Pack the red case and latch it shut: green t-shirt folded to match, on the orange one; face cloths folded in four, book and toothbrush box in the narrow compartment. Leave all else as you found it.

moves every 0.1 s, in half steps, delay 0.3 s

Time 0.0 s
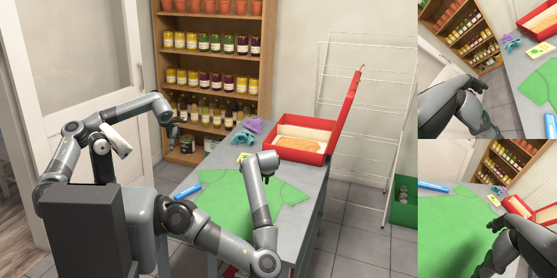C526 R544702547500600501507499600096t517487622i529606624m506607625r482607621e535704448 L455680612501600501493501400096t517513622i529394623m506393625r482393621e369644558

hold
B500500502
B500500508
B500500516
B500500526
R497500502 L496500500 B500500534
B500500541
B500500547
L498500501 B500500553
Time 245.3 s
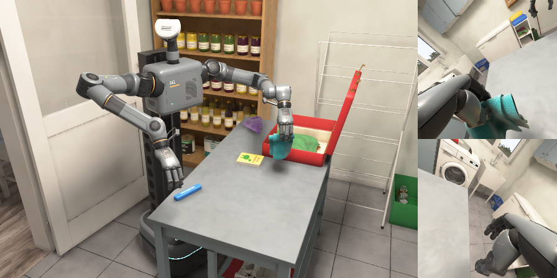C526 R461690547500600500550500413056t516511624i527583625m506583624r484584621e372612608 L583685631501600492494508599007t512462622i525440625m506437626r487445621e567652746

L541490512496474498500t509473488
L541492509496474498500
L541492509497472499500
L541494509497472499500
L539494508497476499500
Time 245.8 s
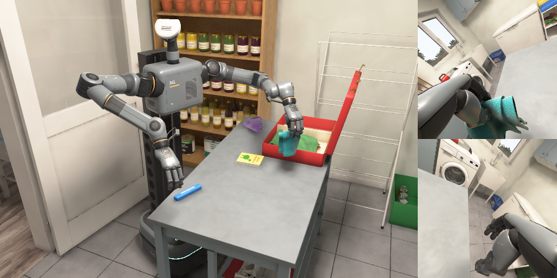C526 R461690547499600500550500413056t516511624i527583625m506583624r484584621e372612608 L595682634504599489470511595006t511462622i525441625m506437626r487445621e567651749

L524496504497484499500
hold
hold
hold
hold
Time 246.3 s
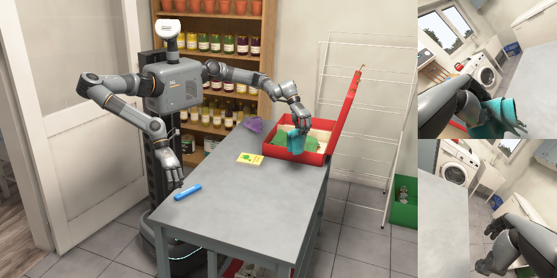C526 R461690547499600500550500413056t516511624i527583625m506583624r484584621e372612608 L604680636507599488452514587006t510462622i525442625m506437626r487445621e567651749

hold
hold
hold
L500500500
hold
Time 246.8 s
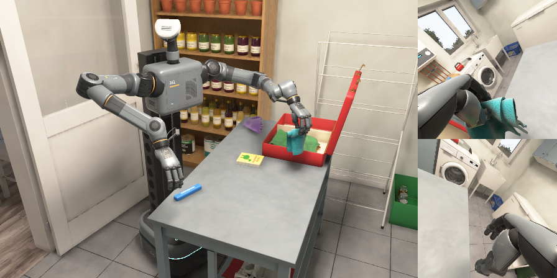C526 R461690547499600500550500413056t516511624i527583625m506583624r484584621e372612608 L604680636507599488452514587006t510462622i525442625m506437626r487445621e567651749

hold
hold
hold
hold
hold
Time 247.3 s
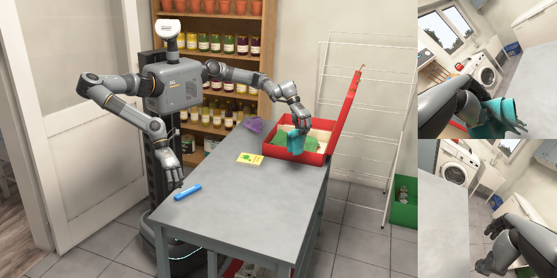C526 R461690547499600500550500413056t516511624i527583625m506583624r484584621e372612608 L604680636507599488452514587006t510462622i525442625m506437626r487445621e567651749

hold
L510496527500496500500
L520492554500490500500e495476548
L524490566500488500500
L525490567500490500500
L524492566500490500500
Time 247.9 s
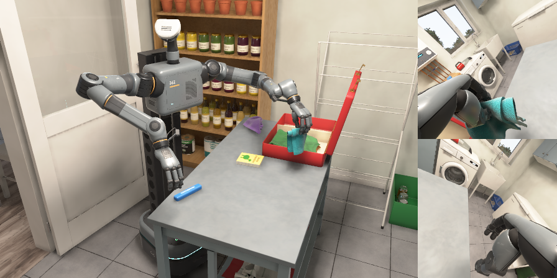C526 R461690547499600500550500413056t516511624i527583625m506583624r484584621e372612608 L605680640507599489450513586006t510462622i524442625m506437626r487445621e566651751

L523494561500488500500
L523494561500488500500
L522494564500490500500m500513495
L525496567500490500500
L524496566501488502500
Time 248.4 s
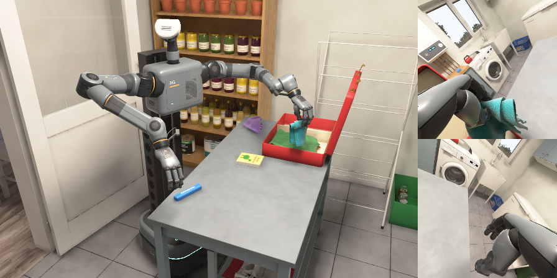C526 R461690547500600500550500413056t516511624i527583625m506583624r484584621e372612608 L611678657509599489442514580006t510462622i524442624m506437626r487445622e563643766

L525496565501488502500
L525498565500488500500
L525498565500488500500
L521498562500490500500
L521498562500490500500t511472488
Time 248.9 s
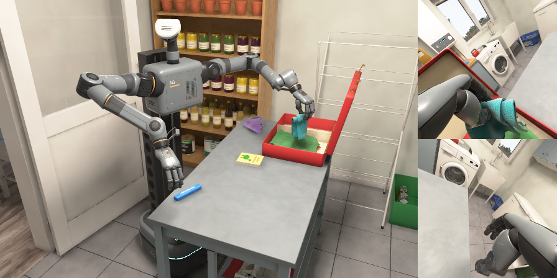C526 R461690547500600500550500413056t516511624i527583625m506583624r484584621e372612608 L618676675509599490435514574006t509463622i524443624m506438626r487445622e557631778

L525500565500488500500
L527500568500488500500m500513494
L525502567501488502500i499517493
L524502566503488501500
L524500563503490501500
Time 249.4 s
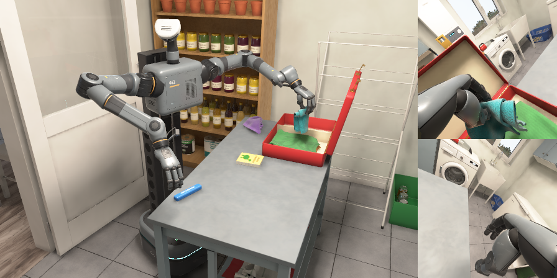C526 R461690547500600500550500413056t516511624i527583625m506583624r484584621e372612608 L624676692511599490428515568006t509463622i524443624m506438626r487445622e550628787

L524502563501490502500i499517493
L525504565501488502500e480516517
L525504565500488500500e479508519
L524504566500488500500e483512514
L524504566501490502500
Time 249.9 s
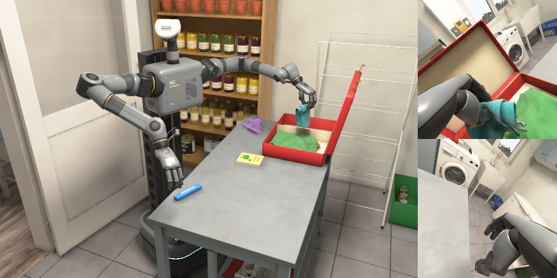C526 R461690547500600500550500413056t516511624i527583625m506583624r484584621e372612608 L630677710510599492421513561005t509463622i524444624m506438626r487445622e544637793

L525506565504490502500
L525508565503488501500
L525508565501488502500t512471488
L524508566501488502500
L524508566501490502500
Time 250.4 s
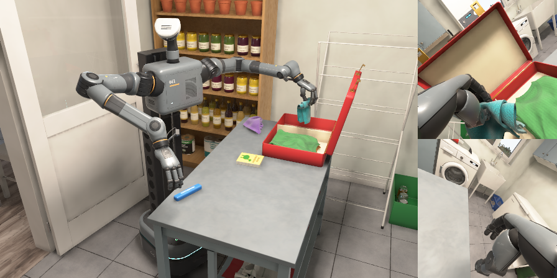C526 R461690547499600500550500413056t516511624i527583625m506583624r484584621e372611608 L636678728510599494416511553005t508463622i524444624m506438626r487444622e539640797

L524508566502488503500
L523508561504488502500i499516493e498494504
L515506538
hold
Li499516493
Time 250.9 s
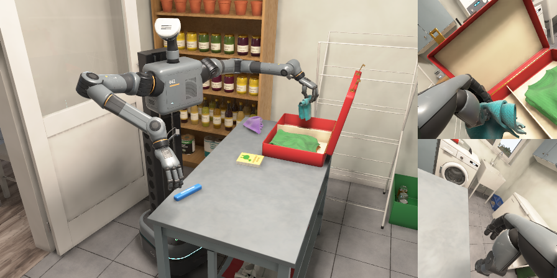C526 R461690547499600500550500413056t516511624i527583625m506583624r484584621e372611608 L642680746508600496411509544005t508463622i524445624m506438626r487445622e537643799

hold
Lm500513495
hold
hold
Lt512470487m500513494
